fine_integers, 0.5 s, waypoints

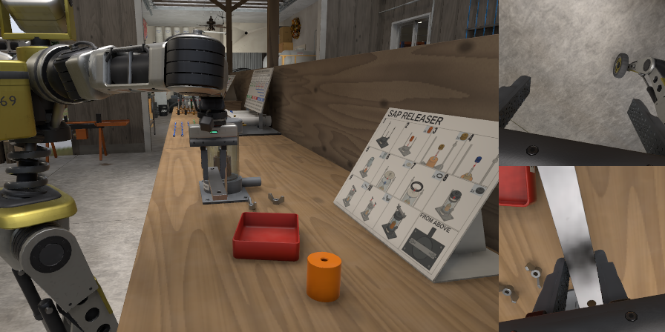R 299 -307 118, 0 0 -100, -83 56 0, 30. L 160 553 252, 0 0 -100, 0 -100 0, 110. Base. Camera -244 -986 342, 68 70 -23, 71 -70 -1
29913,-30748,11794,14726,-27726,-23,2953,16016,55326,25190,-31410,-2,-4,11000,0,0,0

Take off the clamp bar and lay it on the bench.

29910,-30696,2107,14716,-27742,4,1943,16014,55340,25176,-31410,-3,-2,11000,-8,-10,-3
